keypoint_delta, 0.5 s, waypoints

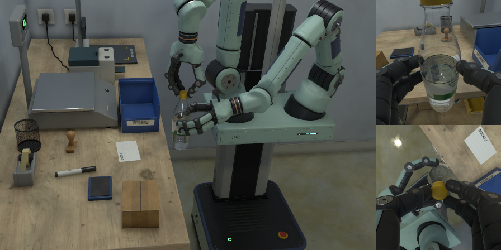R 30 701 1364, 0 100 0, -85 0 53, 20, tips 0 -22 176, 15 21 178, -15 20 177. L 28 820 1361, -94 31 -10, -11 0 99, 53, tips 0 41 176, 15 -34 178, -15 -35 178. Camera 965, 3 52 85, 100 -6 0

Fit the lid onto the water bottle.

R500502498473500498527500502t500520492i500483494m500483494 L499499500502499486499500514t500478495i500516496m500518496
